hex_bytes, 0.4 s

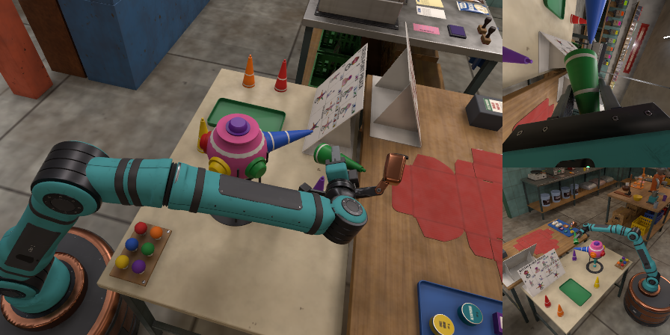R 269 648 580, 17 19 97, -37 -90 24, 43. Base. Camera 928, 4 77 64, 100 -6 0

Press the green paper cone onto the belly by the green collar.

BBF85B5235DC7F29EBB25800800800
